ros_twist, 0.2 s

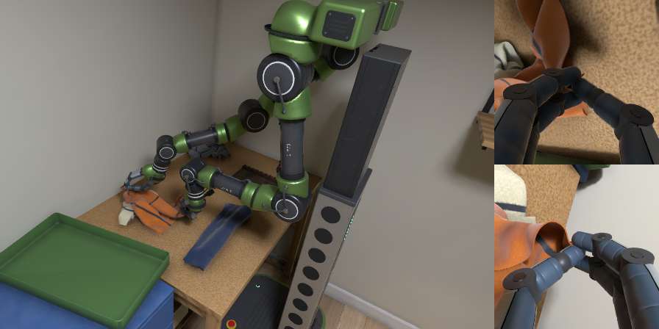R 627 268 126, 65 51 -56, 44 35 83, 0, tips 0 0 144, 12 4 146, -12 1 146. L 385 212 91, 48 -24 -84, -79 29 -54, 0, tips 0 4 145, 12 -5 148, -12 0 145. Base. Camera -218 998 939, 37 -77 -52, -86 -50 13

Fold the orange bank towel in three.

right_twist: {linear: {x: 0.000, y: 0.000, z: 0.000}, angular: {x: 0.00, y: 0.00, z: 0.00}}
right_gripper: {position: 0.000}
right_thumb: {thumb_x: 0.000, thumb_y: -0.126, thumb_z: 0.049}
right_index: {index_x: 0.000, index_y: 0.109, index_z: 0.035}
right_middle: {middle_x: 0.000, middle_y: 0.111, middle_z: 0.037}
left_twist: {linear: {x: 0.000, y: 0.000, z: 0.000}, angular: {x: 0.00, y: 0.00, z: 0.00}}
left_gripper: {position: 0.000}
left_thumb: {thumb_x: 0.000, thumb_y: 0.000, thumb_z: 0.000}
left_index: {index_x: 0.000, index_y: 0.000, index_z: 0.000}
left_middle: {middle_x: 0.000, middle_y: 0.000, middle_z: 0.000}
cmd_vel: {linear: {x: 0.000, y: 0.000}, angular: {z: 0.00}}
